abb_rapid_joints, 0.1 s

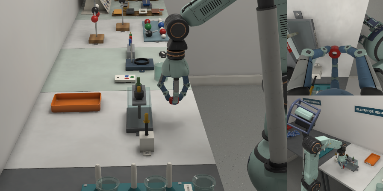R joints -36 -7 123 -8 55 -147, 268 188 88, 1 0 -100, -99 -13 -1, 25, tips 0 -21 146, 17 9 145, -18 9 145. Torso joints 150. Base. Camera -434 1325 706, 54 -73 -41, -81 -59 -1
MoveAbsJ [-36.0,-7.1,123.1,-8.4,54.6,-147.3], vmax, fine, tool0;
g_MoveTo 24.7;
Set_thumb [0.0,-21.2,145.5];
Set_index [16.8,9.4,145.0];
Set_middle [-18.4,9.3,144.9];
Set_torso [150.4];
Set_base [0.0,0.0,0.0];

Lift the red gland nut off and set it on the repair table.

MoveAbsJ [-35.0,-3.1,127.1,-9.2,46.5,-146.7], vmax, fine, tool0;
g_MoveTo 10.0;
Set_thumb [0.0,-3.4,136.6];
Set_index [-3.6,-2.6,132.2];
Set_middle [1.6,-3.4,133.0];
Set_base [-0.2,0.1,0.0];
